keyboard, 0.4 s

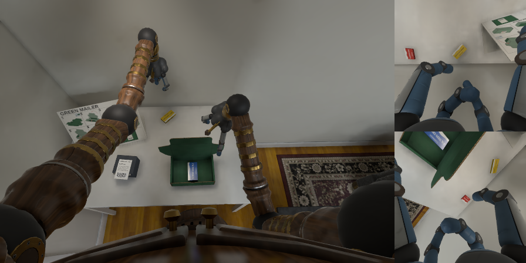R 105 794 481, -11 94 33, 5 -33 94, 107, tips 0 -152 151, 52 0 179, 0 -25 113, -52 0 179. L -209 808 737, 0 100 0, -70 0 -72, 104, tips 0 149 155, 37 1 179, 0 25 113, -23 0 179. Base. Camera 1140, 0 88 48, 100 0 0

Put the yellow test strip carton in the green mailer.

R> d16 f4 w98 k7 e1 l3 x1
